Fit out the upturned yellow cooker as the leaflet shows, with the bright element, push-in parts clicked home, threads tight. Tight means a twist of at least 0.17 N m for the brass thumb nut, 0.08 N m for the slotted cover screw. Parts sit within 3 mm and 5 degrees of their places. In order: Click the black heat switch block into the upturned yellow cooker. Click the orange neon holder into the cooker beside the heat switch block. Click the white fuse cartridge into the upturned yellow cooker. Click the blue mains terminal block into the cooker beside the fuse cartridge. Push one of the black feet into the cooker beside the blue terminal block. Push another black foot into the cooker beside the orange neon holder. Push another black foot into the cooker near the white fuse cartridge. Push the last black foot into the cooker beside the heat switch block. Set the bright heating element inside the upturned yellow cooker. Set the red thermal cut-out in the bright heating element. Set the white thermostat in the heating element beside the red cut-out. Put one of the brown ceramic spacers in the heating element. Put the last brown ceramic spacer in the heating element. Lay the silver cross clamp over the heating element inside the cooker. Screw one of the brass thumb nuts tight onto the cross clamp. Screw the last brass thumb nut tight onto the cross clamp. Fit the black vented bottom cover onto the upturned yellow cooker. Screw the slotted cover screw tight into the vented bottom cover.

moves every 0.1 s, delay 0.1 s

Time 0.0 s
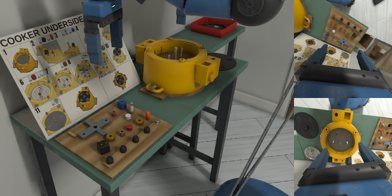C533 R528570478500600500462500407094e603535461 L472570407500600500463500407094e543529374

hold
B503496498
B509485492
B517472485
B523462480
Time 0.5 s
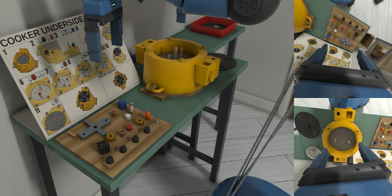C533 R530569488500600501460501409094e603535468 L471570419500600501460501408094e541529382

B525459479
B522463481
B516474486
B507489494
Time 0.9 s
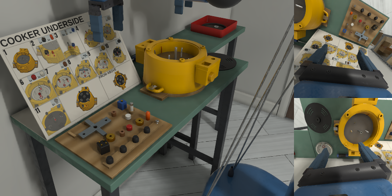C533 R531571513500600499455499411094e604535488 L469570447500600499455499411094e537529405

hold
hold
hold
hold
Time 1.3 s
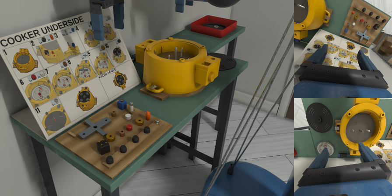C533 R532569508500600501455501411094e604535487 L470570442500600501455501411094e537529405

hold
hold
hold
hold
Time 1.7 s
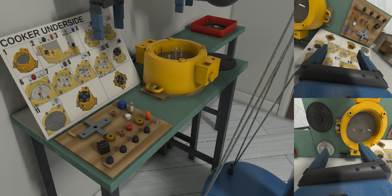C533 R531571512500600500455500411094e604535488 L469570446500600499455499411094e537529406

hold
hold
R500504500e500504500 L500504500e500504500
R500512503e500511500 L500511503e500511500
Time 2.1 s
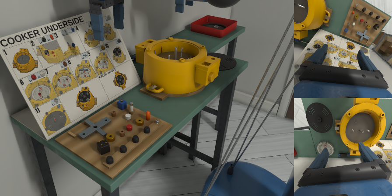C533 R531570510500600500455500411094e604536487 L469571443500600500455500411094e537529405

R500520503e500518500 L500519503e500518500
R500524501e501521500 L500523501e501521500
R500524499e501521500 L500524499e501521500
R500521498e501520500 L500522498e500520500
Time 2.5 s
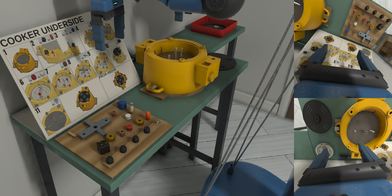C533 R531581511500600500455500411094e605544488 L469581445500600500455500411094e537538405

R501515499e499520500 L500516499e500520500
R501507500e498515500 L500507500e499514501
L500501501
hold
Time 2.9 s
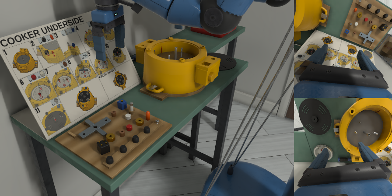C533 R531585511500600500455500411094e604550488 L469585444500600500455500411094e537544405

hold
hold
R499505508500493500500 L500504490500495500495
R498509519500486500500 L500509479500489500486
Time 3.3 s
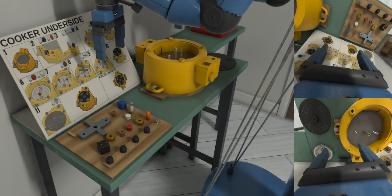C533 R531586512500600500459500409094e604550488 L469586443500600500458500409094e538544405

R496513528500480500500 L500514469500484500500
R496516534500474500500 L499517462500480500478
R496517538500471500500 L499518458500478500500
R495517539501471500500 L499518457500478500491
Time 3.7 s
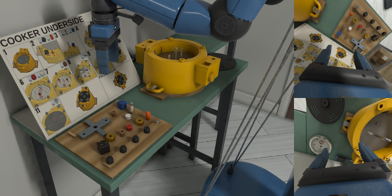C533 R530592527500600499495499400094e600549492 L469593427500600500486500401071e542547398

R495518539501471500500 L499519456500478500500
R495518540500470501500 L499519456499477500490
R495518540500470501500 L499519457499477500500
R496518539501471500500 L499519457500478500491
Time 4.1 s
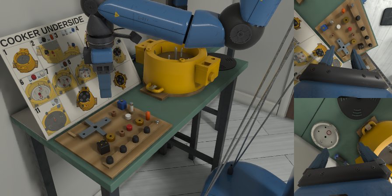C533 R528601544500600499539499408094e594547500 L468601407500600500521500402052e546548392

R496518539501471500500 L499518457500478500500
R495517537501472500500 L499517459499479500495
R496516529501477500500 L500517467499483500500
R498515521501483501500 L500517477500487500500
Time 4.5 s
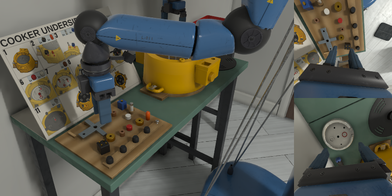C533 R526609560501600500573499431094e587542509 L468609390501600500550500413038e547549388

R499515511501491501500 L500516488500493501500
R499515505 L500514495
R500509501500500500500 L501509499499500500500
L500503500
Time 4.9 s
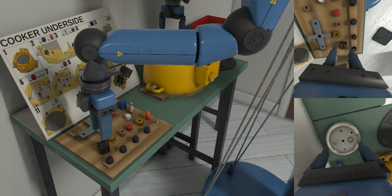C533 R526615563500600500578500437094e585541512 L468615386500600500555500417038e547549387

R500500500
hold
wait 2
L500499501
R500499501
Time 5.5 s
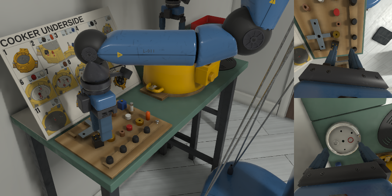C533 R526615563500600500578500437094e585541512 L468615387500600500555500417038e547549387

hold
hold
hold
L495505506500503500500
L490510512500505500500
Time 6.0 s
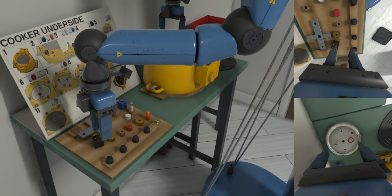C533 R525614563500600500578500437094e585540512 L467616387500600500555500416038e546548388

L488511513500505500500
L490509511500505500500
L494505506
L499501502
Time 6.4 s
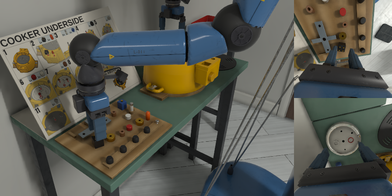C533 R525615563500600500578500437094e585540512 L463620392500600500548499412038e541547389

hold
hold
L500508500
L500515500
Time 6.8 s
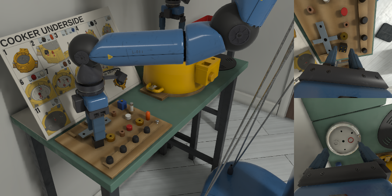C533 R526614563500600500578500437094e585540512 L463622393500600500548500412038e541547389

L500514500
L500510500
L500505500
hold
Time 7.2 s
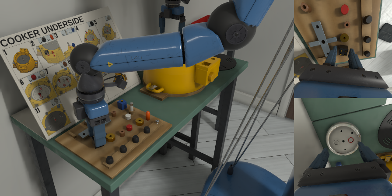C533 R525615563500600500578500437094e585540512 L463626393500600500548500412038e540546389

hold
L501500500500499500462
hold
hold
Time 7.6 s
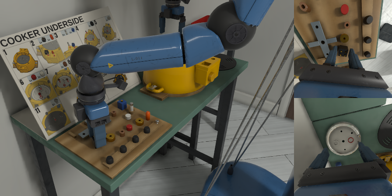C533 R526614563500600500578500437094e585540512 L463626393500600500549500413038e540546389

hold
L500499499
hold
hold
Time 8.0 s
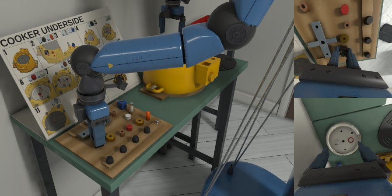C533 R525614563500600500578500437094e585540512 L463626392500600500549500413025e540546389

hold
L500495500
L501490501500501500500
L507481505500503500500
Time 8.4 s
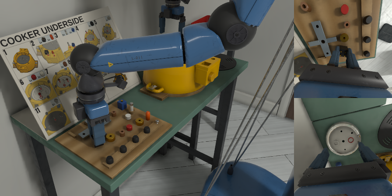C533 R525615563500600500578500437094e585540512 L463624393500600500548500412025e541547389

L513474511500505500500
L525477521500510500500
L535483528500514500500
L539486531500516500500
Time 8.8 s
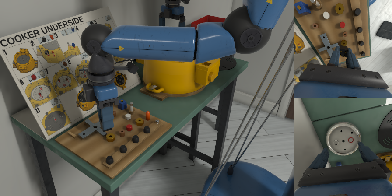C533 R525615563500600500578500437094e585540512 L473615401499600499535500406025e552550390

L539486532501516499500
L539487532501516499500
L538487531500516499500
L538487531500516500500
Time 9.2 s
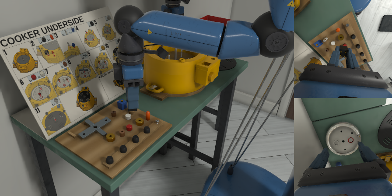C533 R525614563500600500578500437094e585540512 L492608417499600499509499400025e566551388

L539487532501516500500
L540487532501515499500
L539486532500515499500
L538486532500516499500
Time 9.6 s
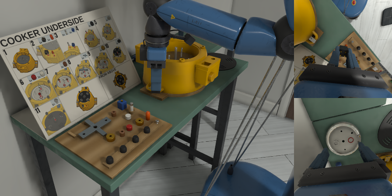C533 R526614563500600500578500437094e585540512 L507602429499600500488500401025e573551384

L538487532500516499500
L539487532501516499500
L539487531501516499500
L539487531500516499500
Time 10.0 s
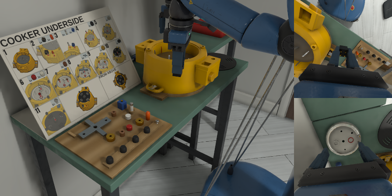C533 R525615563500600500578500437094e585540512 L524596443499600500464500407025e574551381

L539488532500516500500
L539491533500516500500
L536495531500514499500
L528502524501511499500
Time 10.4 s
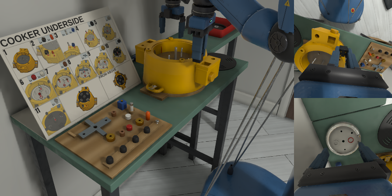C533 R526614563500600500578500437094e585540512 L541592456499600499444499417025e570551384

L518509515501507499500
L509511508500504499500
L503509503
L501505500
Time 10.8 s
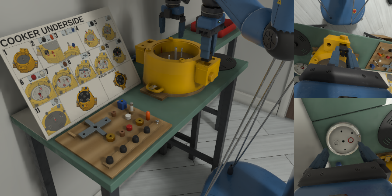C533 R525614563500600500578500437094e585540512 L546596461500600500438500422025e569551385

hold
L500500500
hold
L500500500
L500503500500500501500
L501506501
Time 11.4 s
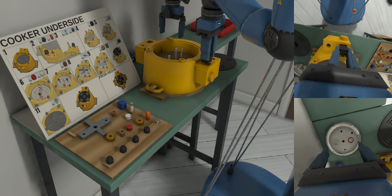C533 R525615563500600500578500437094e585540512 L546597461499600500438500422025e569551385

L501507500501500501500
L500506500
L500504500
hold
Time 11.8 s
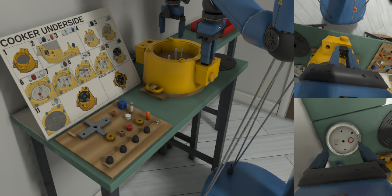C533 R525614563500600500578500437094e585540512 L546600461499600501438500422025e569551384

hold
hold
L500506500
L500512500
L500512500
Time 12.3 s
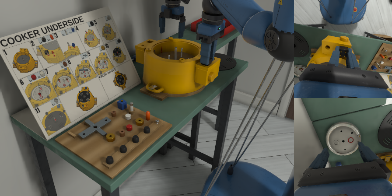C533 R525614563500600500578500437094e585540512 L546601461499600501438500422025e569551384

L500514500
L500515500
hold
hold
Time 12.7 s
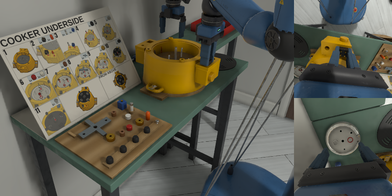C533 R526614563500600500578500437094e585540512 L546601461499600500438500422025e569551384

L500507500
L500500500
L500498500
hold
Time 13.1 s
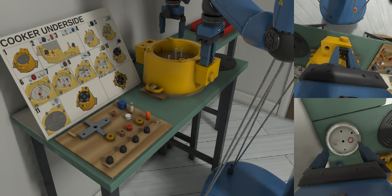C533 R525615564500600500578500437094e585541512 L546601461500600500438500422025e569551384

hold
L500499501
L500500501500500501510
hold
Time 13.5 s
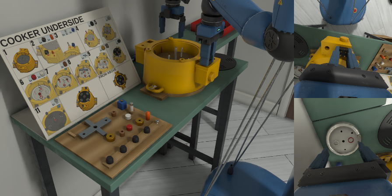C533 R526614563500600500578500437094e585540512 L546601461499600500438500422025e569551385

hold
hold
L500498499
L499487498
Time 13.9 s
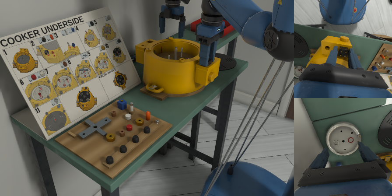C533 R526615563500600500578500437094e585540512 L546601461499600500438499422035e569551384

L496478496500499500500
L483483486500498500500
L469494474500497500497
L462506468500497500500
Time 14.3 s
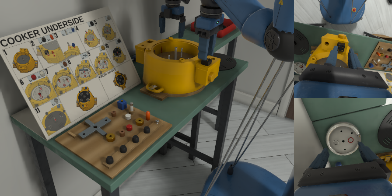C533 R526614563500600500578500437094e585540512 L541595456499600500439500420035e571551382

L461515467500497500500
L461519468500496500495
L461520468499496500497
L461521468499497501500
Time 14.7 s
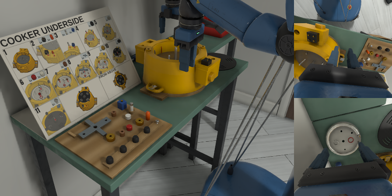C533 R525614563500600500578500437094e585540512 L523601442500600501444501417029e574551381

L461521469500497501500
L461521469500496500500
L462520469499496500497
L468519473499497501500
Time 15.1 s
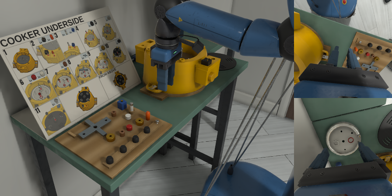C533 R526614563500600500578500437094e585540512 L506610428501600501449501414026e572551385

L475519479
L485519488500499501500
L494517495
L499511499
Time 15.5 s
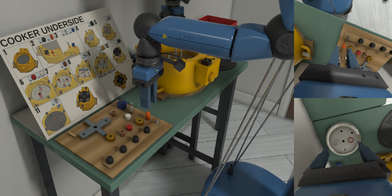C533 R525615563500600500578500437094e585540512 L497618421500600501451500413026e569551387

hold
hold
hold
L500507500
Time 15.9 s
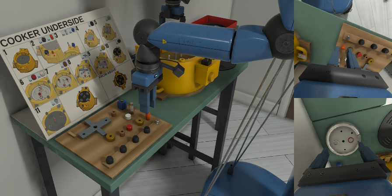C533 R526614563500600500578500437094e585540512 L497620421499600500451500413026e569551387

L501515500
L501515500
L500510500
L500505500
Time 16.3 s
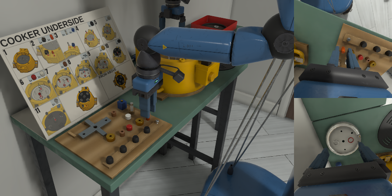C533 R525614563500600500578500437094e585540512 L497626421500600500451500413026e568551387

hold
hold
L500499500500500500474
hold
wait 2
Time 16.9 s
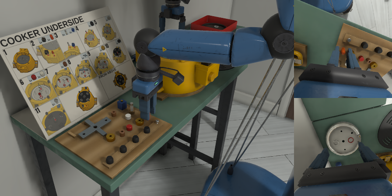C533 R525614563500600500578500437094e585540512 L497626421500600500451500413023e568551388

hold
hold
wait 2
L500496500
L501490500
